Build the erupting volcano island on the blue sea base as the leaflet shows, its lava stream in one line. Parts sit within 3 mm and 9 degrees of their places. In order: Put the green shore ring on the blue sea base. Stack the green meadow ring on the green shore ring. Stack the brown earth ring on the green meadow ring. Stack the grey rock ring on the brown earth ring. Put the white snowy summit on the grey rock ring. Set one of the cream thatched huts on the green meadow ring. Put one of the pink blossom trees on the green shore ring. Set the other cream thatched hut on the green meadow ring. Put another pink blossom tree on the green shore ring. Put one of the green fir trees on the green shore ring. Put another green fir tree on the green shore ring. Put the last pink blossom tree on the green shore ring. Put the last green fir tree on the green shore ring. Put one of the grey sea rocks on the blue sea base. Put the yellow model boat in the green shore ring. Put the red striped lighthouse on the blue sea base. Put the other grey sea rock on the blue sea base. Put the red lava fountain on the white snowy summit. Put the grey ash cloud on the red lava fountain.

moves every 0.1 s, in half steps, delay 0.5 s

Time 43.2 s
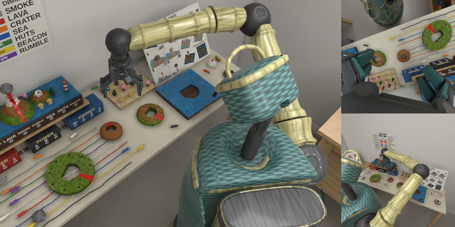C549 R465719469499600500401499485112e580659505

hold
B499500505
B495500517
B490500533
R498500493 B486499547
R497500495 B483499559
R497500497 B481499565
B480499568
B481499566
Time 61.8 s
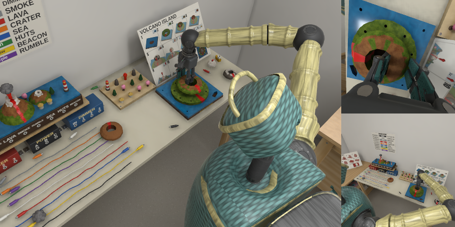C549 R532775553498600500434499575047e645688520

hold
R499498498
hold
hold
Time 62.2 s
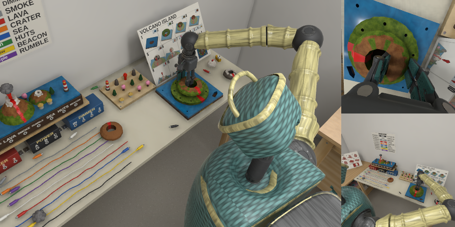C549 R532778553499600500434499575047e644688521

R498498500
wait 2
R499504498
R499508498502498499500
R500510500
R500508500
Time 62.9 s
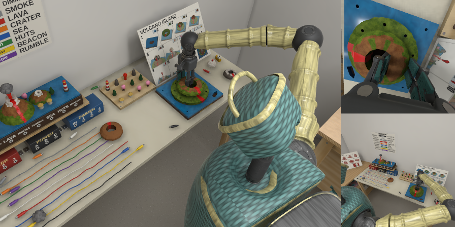C549 R532778553499600500434499575047e644688521

R500508498
R499508498
R498506500
R500506500
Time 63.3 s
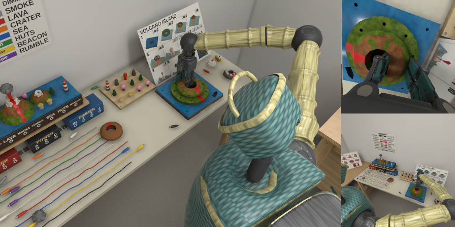C549 R532779553499600501433499574047e644689521

hold
hold
hold
hold
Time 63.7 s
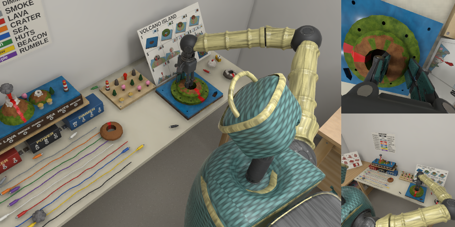C549 R532781553499600501433499574047e643689521

R500500498500500500513
hold
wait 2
R498496500
R498480500
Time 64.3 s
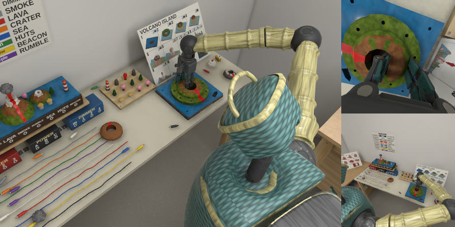C549 R532782553499600501433498574047e643689521

R499460498
R500446498
R497446497
R481460485
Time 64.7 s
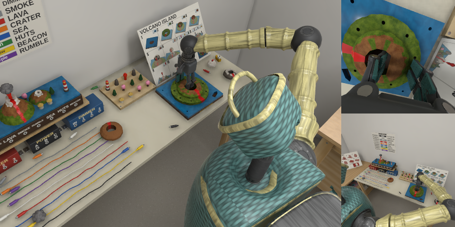C549 R532782553499600501433498574060e643690521

R463476468
R443490449500498500500
R430498435500496500500
R423504429500494500500
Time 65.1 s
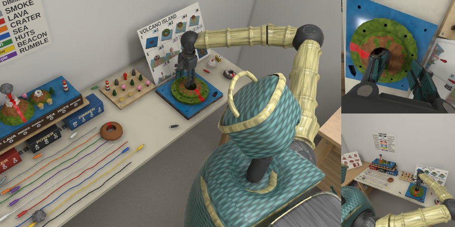C549 R532775553499600501433498574060e644687520

R421508429500492500500e430494509
R423508429498494500500
R424508432498494500500
R422508431500492502500
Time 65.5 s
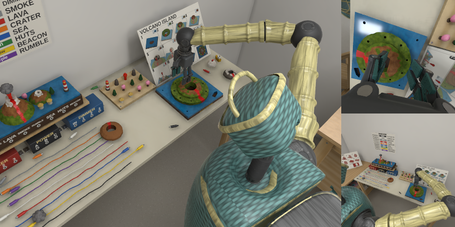C549 R525768546499600501432498574060e639682520

R421510429500494502540
R423510429500494500540
R422508431500494500540
R423508429500494502538
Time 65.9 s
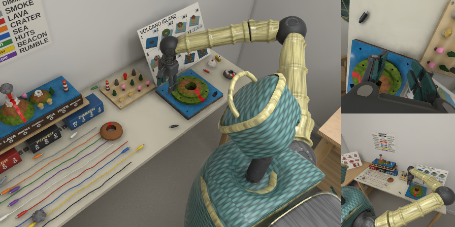C549 R505770530500600501429499570060e618680523

R423508429500492502500
R425510430500492502500
R424510432500494500500
R423510429500494500500
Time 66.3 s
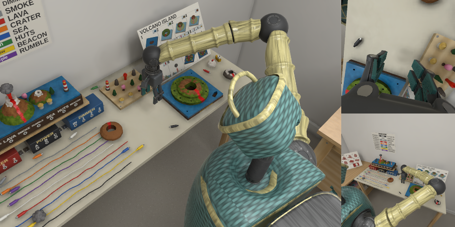C549 R488772515500600501425499566085e599678522

R423512429500492502500
R426516432
R434520440498496501500
R455528458
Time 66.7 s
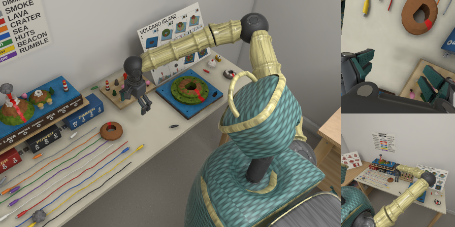C549 R472774501499600501422499563112e585678520

R477534478
R492538492
R499534498
R500520500
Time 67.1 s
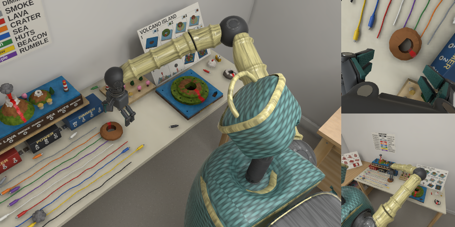C549 R455777486500600501419499559112e565680515

hold
R502500500
hold
hold
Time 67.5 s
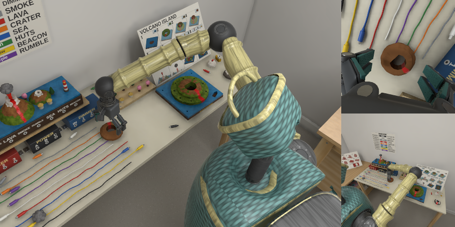C549 R448784480499600500419500558112e556684513

hold
hold
R502500500
hold
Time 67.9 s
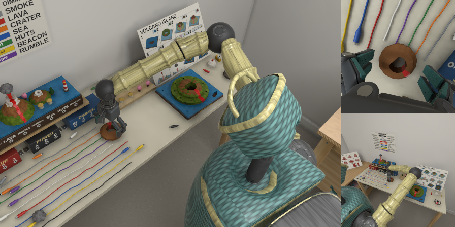C549 R448787480499600500419499558112e556686513

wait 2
R500510500
R500520500502500499500
R500524500
R498522500
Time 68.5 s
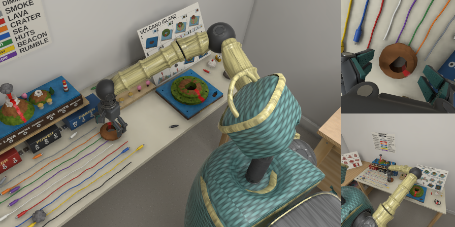C549 R449787481499600500419499558112e556686513

R498516500
R500512500
hold
R500504498500500500483
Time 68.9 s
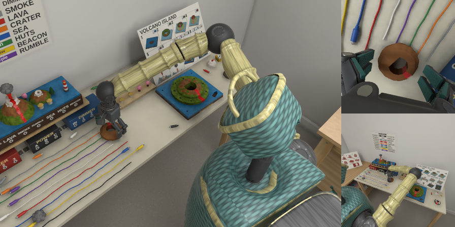C549 R449790481500600501419499558112e555687513

hold
hold
hold
R500496500
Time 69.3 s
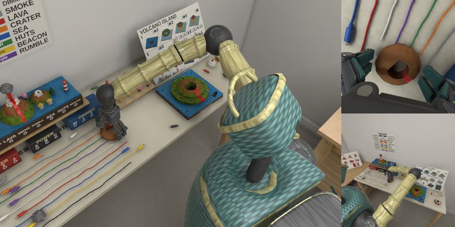C549 R449793481500600501419499558112e554689513

R500484500
R503468503500502500494
R522462518500506500500
R545464534500514500500
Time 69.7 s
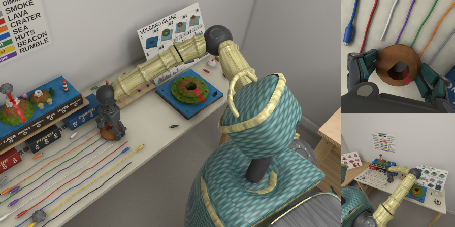C549 R449794481500600501419499558100e554689513

R560472542500534500500
R563478546500552500500
R561482546498558500500
R559486544498558500500
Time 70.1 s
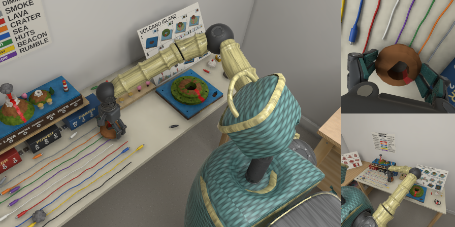C549 R449789481500600501420499559100e555687513

R557488543500560498500e559480511
R558488541500560498500
R557488543500560500500
R557488543500560500500
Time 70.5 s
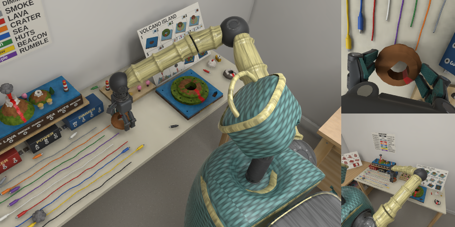C549 R462784490499600501440499580100e568680516

R557488543500558498500
R558488541500558498500
R556486541500560500500
R557488543500560500500
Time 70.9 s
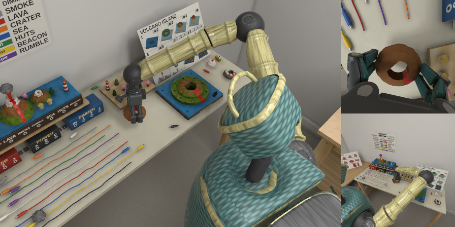C549 R475781500499600500482499598100e582676519

R557488543500560500500
R558488541500560498500
R557488543500560498500
R557488543500560500500
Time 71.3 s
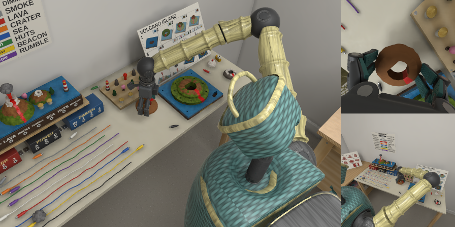C549 R488779509499600500528500596100e595671519

R557488543500560500500
R557488543500558498500
R556488541500558498500
R554486540500558500500
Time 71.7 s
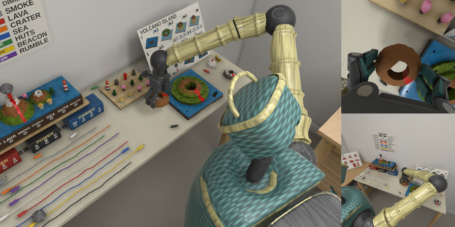C549 R501776518499600500568500573100e608667518

R556488541500558500500
R557488543500560498500
R563490546500558498500e550496488
R565492547500550498500
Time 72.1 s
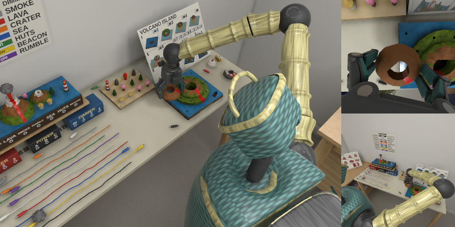C549 R514774528499600500594501535100e620663516

R559500544500534500500
R545508534500516500500
R522518518
R505522503
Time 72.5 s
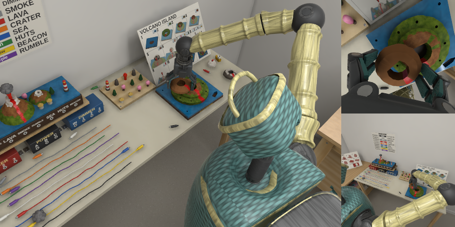C549 R527771537499600500600501490100e631661513

R499516498
hold
hold
R500498500
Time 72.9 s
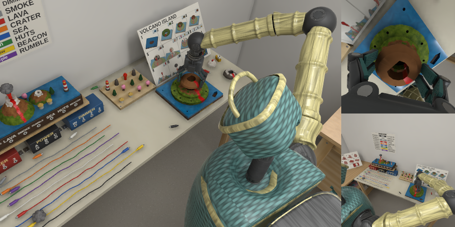C549 R539772545498600500595502469100e642662511

hold
hold
hold
R498498500
